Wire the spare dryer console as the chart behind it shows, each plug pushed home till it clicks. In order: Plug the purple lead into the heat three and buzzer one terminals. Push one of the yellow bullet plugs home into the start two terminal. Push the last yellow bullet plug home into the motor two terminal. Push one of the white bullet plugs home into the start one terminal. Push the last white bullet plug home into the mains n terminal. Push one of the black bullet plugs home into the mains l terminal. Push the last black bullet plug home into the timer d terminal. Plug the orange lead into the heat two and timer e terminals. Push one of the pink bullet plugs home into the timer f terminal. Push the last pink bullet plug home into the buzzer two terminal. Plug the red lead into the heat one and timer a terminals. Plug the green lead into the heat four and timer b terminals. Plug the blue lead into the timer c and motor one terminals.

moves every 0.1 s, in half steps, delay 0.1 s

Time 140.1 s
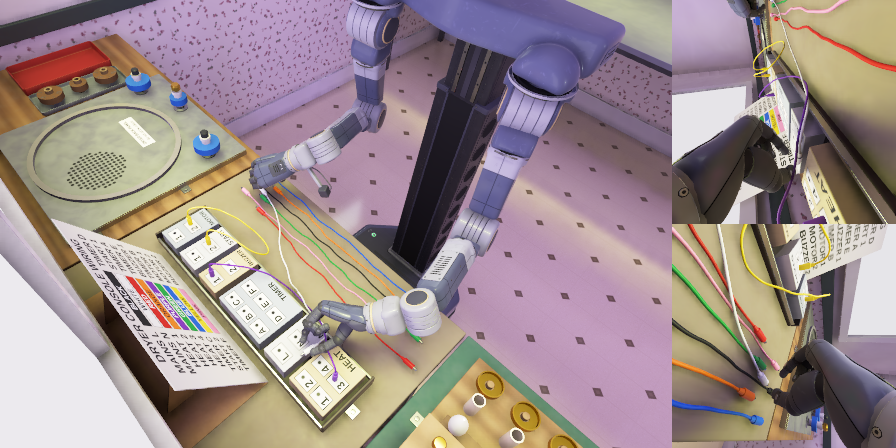C551 R465718463463577553418500443009t515530624i515565626m506544574r490540566l479539560e537699519 L504711345437557448567507426008t515470624i515437625m506456574r490460566l479461560e595695410

L513510510
L513508512
L511504511
L508502507
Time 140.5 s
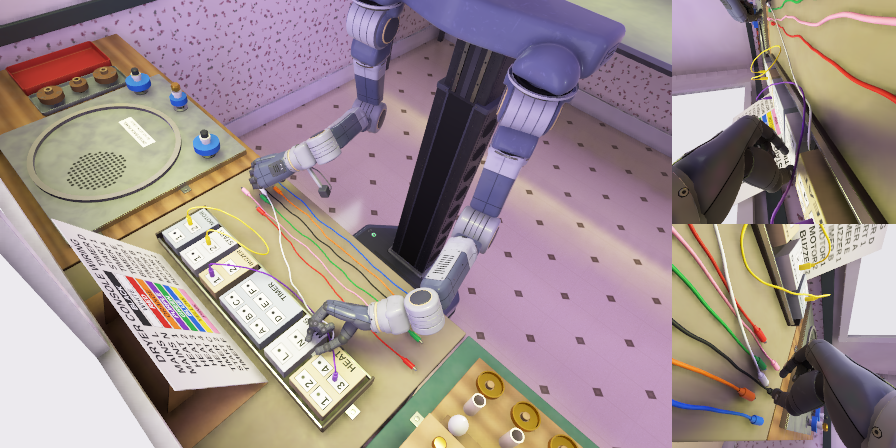C551 R465718463463577553418500443009t515530624i515565626m506544574r490540566l479539560e537699519 L507713347437557448567507426008t514470624i515437625m506456574r490460566l479461560e597696413

L505502504t501499501
hold
hold
hold
hold
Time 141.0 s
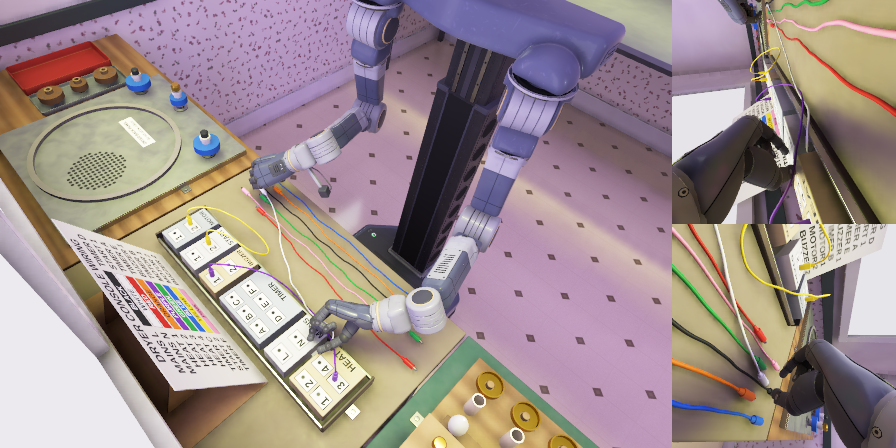C551 R465718463463577553418500443009t515530624i515565626m506544574r490540566l479539560e537699519 L507713347437557448567507426008t514469625i515437625m506456574r490460566l479461560e598696414

hold
L499492502t502500499
L499484502
L500474500501498498500
L501464503503494497500t500501500
L501458509507486492500t499501500
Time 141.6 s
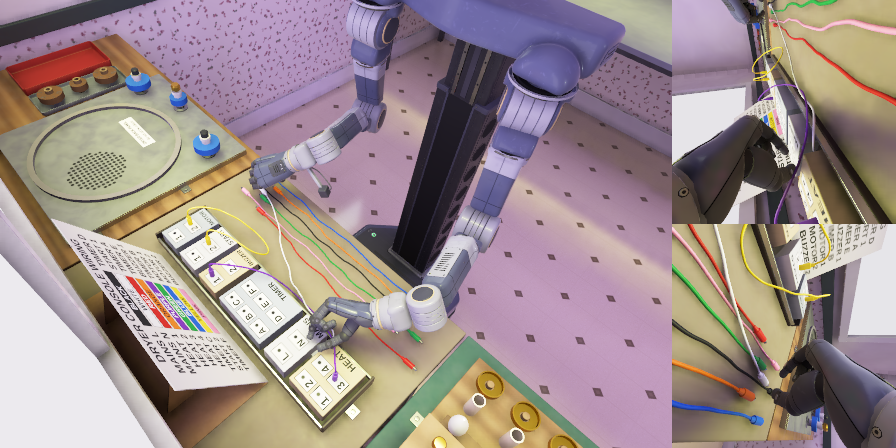C551 R465718463463577553418500443009t515530624i515565626m506544574r490540566l479539560e537699519 L507710347437558448567506426007t516469624i515437625m506456574r490460566l479461560e597696414

L502462516510478487500
L509474527512474486500
L514490536514472486500
L517498539516472487500
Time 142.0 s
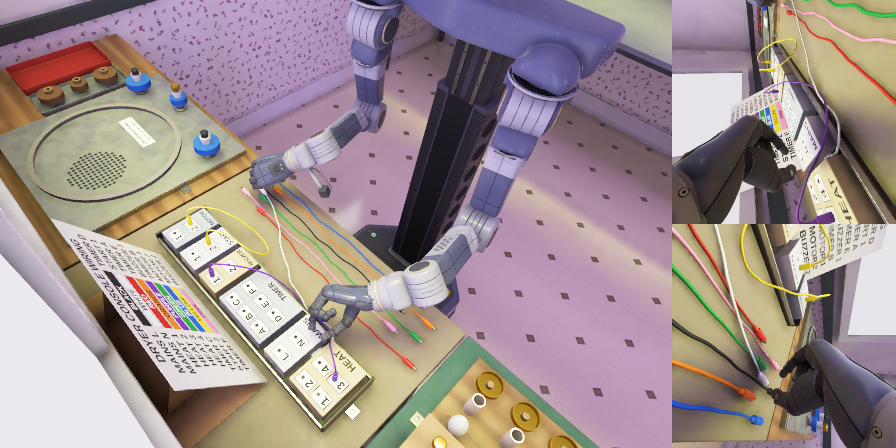C551 R465718463463577553418500443009t515530624i515565626m506544574r490540566l479539560e537699519 L508703350451567444578505438008t515470624i515437625m506456574r490460566l479461560e597696415

L517504537516472487500
L516512535518472488500
L513518531517470490500
L508524523517470490500
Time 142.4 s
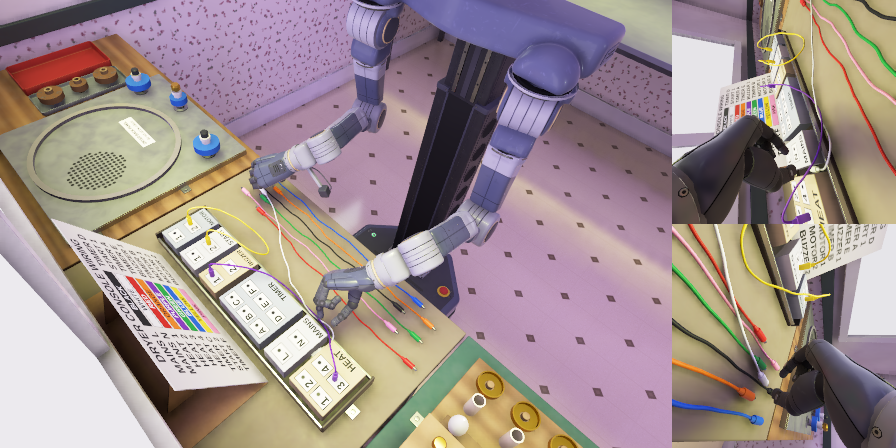C551 R465718463463577553418500443009t515530624i515565626m506544574r490540566l479539560e537699519 L513705358470578444590503457008t515470624i515437625m506456574r490460566l479461560e599698421

L502528512519472490500
L500526504520472493500
L500520500519472495500
L498514499515478495500
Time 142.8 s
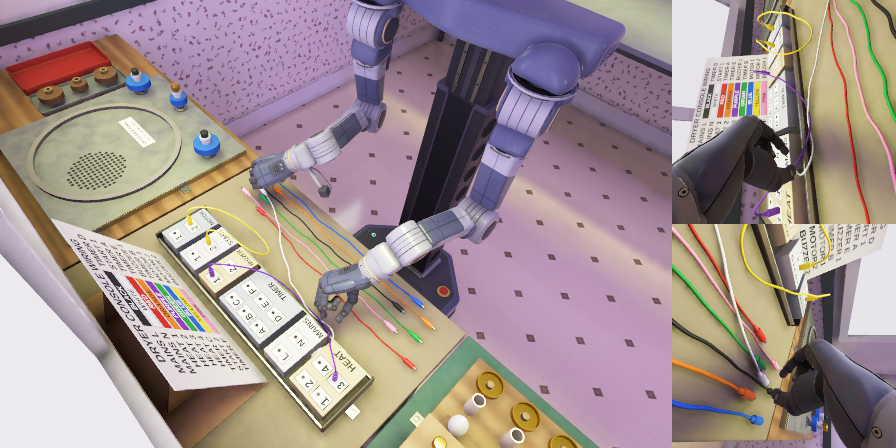C551 R465718463463577553418500443009t515530624i515565626m506544574r490540566l479539560e537699519 L514711362488587452598501478008t515470624i515437625m506456574r490460566l479461560e598698422

L500508500510486497500
hold
hold
L499498502500500500500
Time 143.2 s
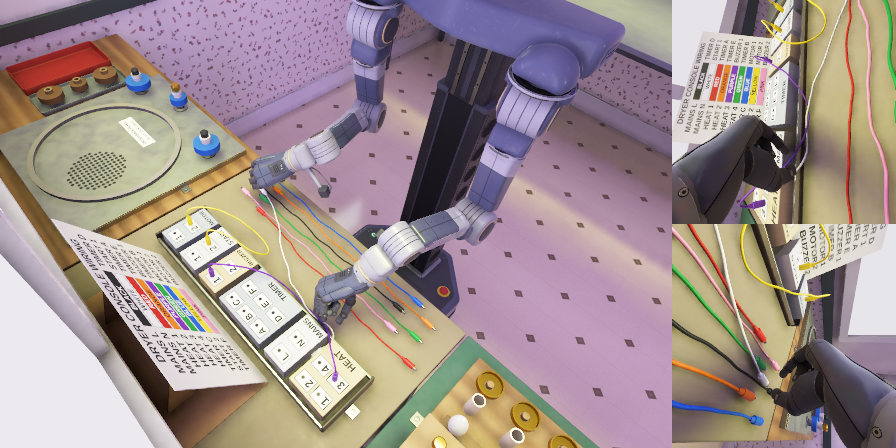C551 R465718463463577553418500443009t515530624i515565626m506544574r490540566l479539560e537699519 L514714362495591458599500490008t515470624i515437625m506456574r490460566l479461560e597698421

hold
hold
hold
R501502503 L507510505485502500500
R501506503 L509522510471504503500
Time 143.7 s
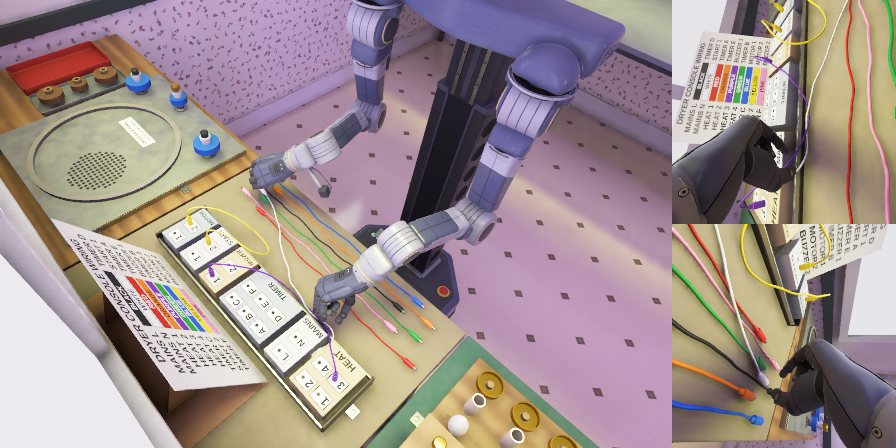C551 R465718463463577553418500443009t515530624i515565626m506544574r490540566l479539560e537699519 L514714362496591458600500490008t515470624i515437625m506456574r490460566l479461560e597698421

R500512504 L510526508471504503500
R501516503 L507526503475504503500
R502518501 L505528498486502503500
R500518500 L506528496
